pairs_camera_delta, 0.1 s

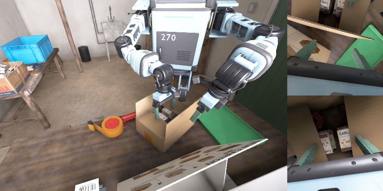R 109 80 688, 11 86 50, -75 40 -53, 109. L 239 70 565, -16 66 74, 73 -43 54, 101. Base. Camera 586, -2 -80 -59

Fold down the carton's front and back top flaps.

R: position x=+3 y=+4 z=+5 rotation rx=-0.1 ry=+0.0 rz=+0.0 grip=+1 | L: position x=-1 y=+5 z=+1 rotation rx=+0.2 ry=+0.8 rz=+1.6 | base forward=+0 left=+0 turn_left=+0.0
